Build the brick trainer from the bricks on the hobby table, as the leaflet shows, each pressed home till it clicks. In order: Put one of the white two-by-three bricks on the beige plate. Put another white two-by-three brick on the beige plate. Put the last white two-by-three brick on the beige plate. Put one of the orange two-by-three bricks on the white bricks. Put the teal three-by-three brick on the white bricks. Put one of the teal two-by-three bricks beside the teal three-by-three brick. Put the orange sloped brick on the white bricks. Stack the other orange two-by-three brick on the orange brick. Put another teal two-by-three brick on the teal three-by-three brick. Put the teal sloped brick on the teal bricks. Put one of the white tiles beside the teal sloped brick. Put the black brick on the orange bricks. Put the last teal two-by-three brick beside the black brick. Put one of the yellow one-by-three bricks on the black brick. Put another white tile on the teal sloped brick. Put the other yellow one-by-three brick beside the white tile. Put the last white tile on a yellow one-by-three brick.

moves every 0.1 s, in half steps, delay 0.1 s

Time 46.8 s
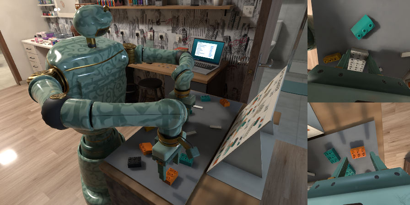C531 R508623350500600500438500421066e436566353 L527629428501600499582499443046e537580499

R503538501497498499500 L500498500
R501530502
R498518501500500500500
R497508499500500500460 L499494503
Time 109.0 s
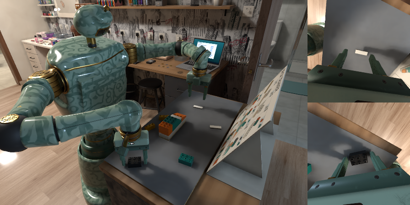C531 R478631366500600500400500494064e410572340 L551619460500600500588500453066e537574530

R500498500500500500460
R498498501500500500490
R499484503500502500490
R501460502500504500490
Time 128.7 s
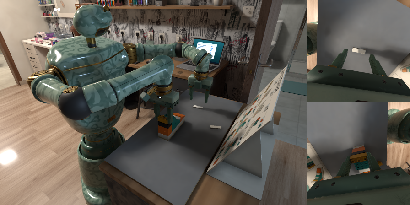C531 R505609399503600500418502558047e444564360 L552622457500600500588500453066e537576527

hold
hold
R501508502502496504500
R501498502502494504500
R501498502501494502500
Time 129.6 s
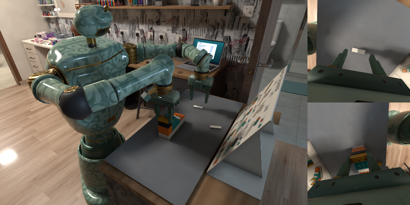C531 R506609399501600501416500555047e444564360 L553622457500600500588500453066e538576527

R497500503
R495500502
R496500500
R498502496
R499502494
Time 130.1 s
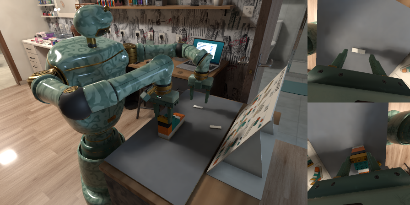C531 R505609400501600501416501555047e444564360 L553622457500600500588500453066e538576527

R500500496
R502500499
R503500501
R503502501
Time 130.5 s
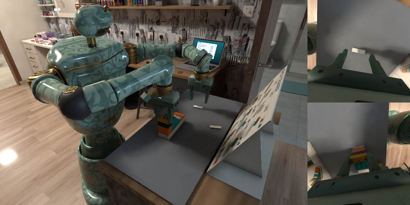C531 R506610399501600501416500555047e444564360 L553622457500600500588500453066e538576527

R499504503
R496506502
R496510502
R498512501
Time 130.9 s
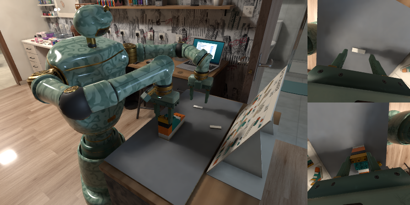C531 R506610399502600501416501555047e444564360 L553622457500600500588500453066e538576527

R497512499
R497512499
R498514501
hold
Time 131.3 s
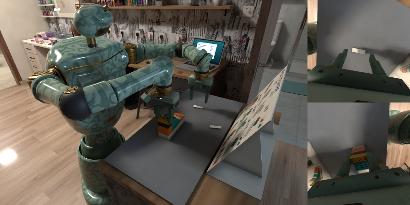C531 R506610399501600501416500555047e444565360 L553622457500600500588500453066e538576527

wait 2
R498506501 L499520498
R498500501500500500514 L499540498500500500489
R498498501 L500544500
L500532500
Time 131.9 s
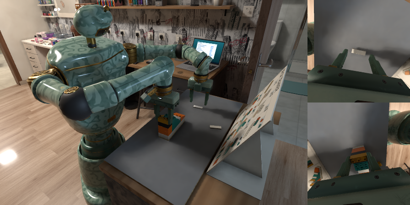C531 R506610399501600501416500555061e444565360 L553628456500600500588500453055e537580527

L498518501
R498494501 L498510501498500501494
R497478499
R492456497 L498500501500498500460
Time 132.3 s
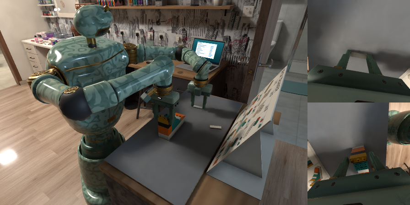C531 R505610399501600501416500555061e444563360 L553632456500600499588500453049e537581527

R474436490 L498498501500500500460
R454428481498500501505 L498498501500500500490
R436432474 L498498501500500500490
R424444468 L498494501500500500490
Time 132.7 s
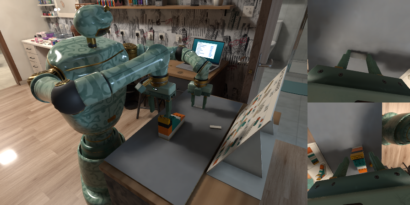C531 R499597397501600500416501555066e437555356 L553631456500600499588500453047e537581527

R415460466 L497472497
R409472464 L491446489
R407486463499500503500 L473428468502502499500
R412500465 L453426449502506499500
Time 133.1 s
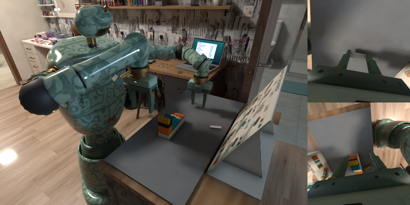C531 R482589389502600500416501555066e421552347 L551624455500600499588500453047e538576524

R430518472 L439438431
R452528482 L430452422500506500500
R476520491 L426466417500506500500
L422474414500506500500
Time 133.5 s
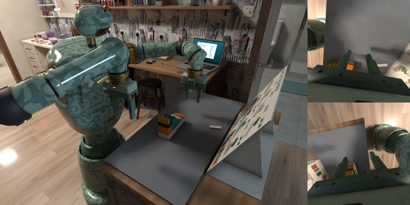C531 R469593384501600500416501555066e411556343 L536612438501600500586500449047e538567509

L421484412498504501500
L424492413498506501500
R498500501 L429504420
L437512432498504501500
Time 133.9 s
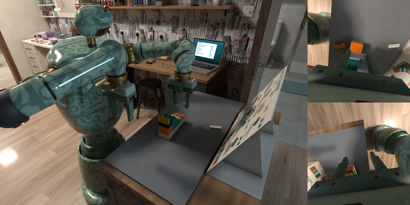C531 R469593384501600500416501555066e411556343 L522609422500600501584500446047e534564490

L462514460
L487512486
hold
L501502502
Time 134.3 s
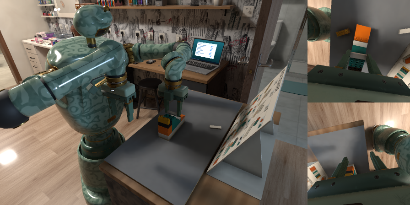C531 R469593384500600500416501555066e411556343 L516612415500600500583500445047e532565485

hold
hold
hold
hold
hold
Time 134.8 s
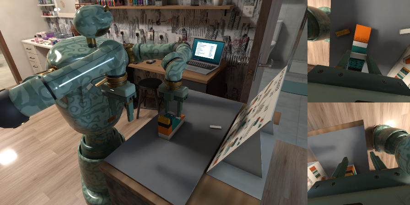C531 R469593384501600500416501555066e411556343 L516612415500600500583500445047e532565485

L497506497498500496500
L493512494497500493500e500516496
L491512495
L494508496
L496502500
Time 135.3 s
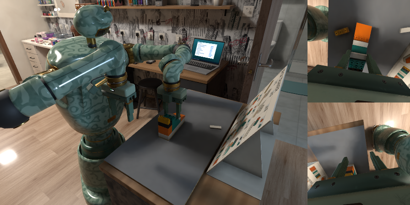C531 R469593384500600500416501555066e411556343 L515615414503600498583497445047e532568484

L496500502
L500500500
L505502498
L502510499
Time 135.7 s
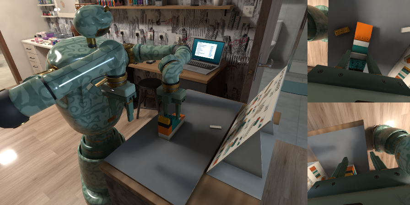C531 R469593384501600500416501555066e411556343 L515615413503600498583497445047e532568483

L499516503
L497516503
hold
hold
